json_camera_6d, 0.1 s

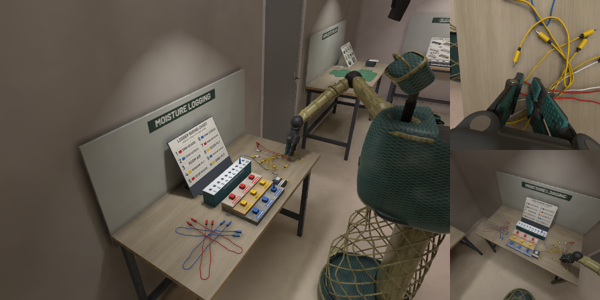R 453 20 2036, -14 91 39, -60 -39 69, 17. Base. Camera 1166, -5 -85 -52
{"arm": {"position": [0.453, 0.020, 2.036], "rotation": [-0.786, 0.141, -0.601, -0.602, -0.394, 0.695], "gripper": 0.017}, "base": [0.000, 0.000, 0.000]}

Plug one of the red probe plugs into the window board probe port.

{"arm": {"position": [0.445, -0.006, 2.031], "rotation": [-0.896, 0.030, -0.444, -0.407, -0.458, 0.791], "gripper": 0.017}, "base": [0.000, 0.000, 0.000]}
